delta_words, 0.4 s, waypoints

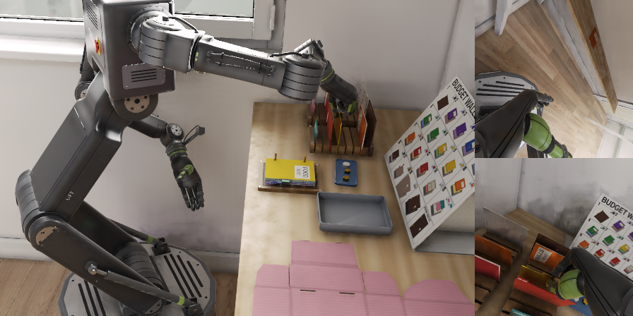R 320 731 1504, 2 98 17, 99 0 -15, 0, tips 15 39 124, 16 53 126, 6 44 74, -10 40 66, -22 39 60. L -112 1008 1490, 2 8 -100, -54 -84 -7, 96, tips 15 12 123, 21 -106 124, 4 -106 125, -13 -107 122, -28 -104 102. Base. Camera 1616, 2 51 86, 100 -3 0

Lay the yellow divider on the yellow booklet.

R up 16 tipaway 0t501511496i502489496m500500495r500500495l501501496 L right 0 B500500500
